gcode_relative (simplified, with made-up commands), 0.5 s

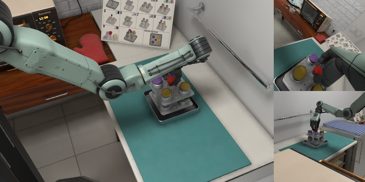R 602 242 976, 1 0 -100, -48 88 0, 31, tips 20 31 149, 31 80 150, 8 80 150, -14 49 80. Camera 385 -657 1866, 5 69 -72, 99 -13 -6

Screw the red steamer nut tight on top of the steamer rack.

G91 G1 X0.2 Y-1.0 Z-0.2 A0.0 B0.2 C0.2 S12.4
M100 (thumb) 1.4 12.6 -4.5
M100 (index) -0.6 -4.8 -2.4
M100 (middle) 0.0 -3.3 -2.6
M100 (ring) 0.0 0.0 -4.1
